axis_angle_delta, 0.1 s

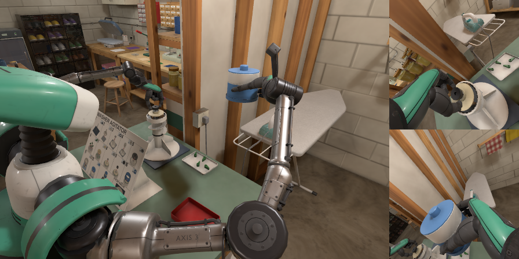R 624 -152 484, 7 93 -37, 100 -9 -2, 91, tips 15 -11 123, 21 96 126, 4 95 126, -13 93 122, -28 94 107. L 587 327 271, 0 1 -100, -99 13 1, 23, tips 14 -21 124, 15 -73 126, 7 -44 70, -10 -41 61, -22 -40 56. Base. Camera -12 -541 738, 61 61 -50, 71 -71 0

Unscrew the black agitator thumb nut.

right position: 0.0 0.0 0.0; gripper: 7.6; thumb: 0.1 3.5 0.4; index: -0.1 -2.0 0.1; middle: 0.0 -1.2 0.0; ring: 0.0 -0.4 0.0; little: 0.0 0.1 0.0
left position: 0.1 0.0 -0.1; rotation: -0.02 0.02 -1.00 24.8; gripper: 2.3; thumb: 0.0 0.0 0.0; index: 0.0 0.0 0.0; middle: 0.0 0.0 0.4; ring: 0.0 0.0 0.5; little: 0.0 0.0 0.2
base: 0.0 0.0 0.0
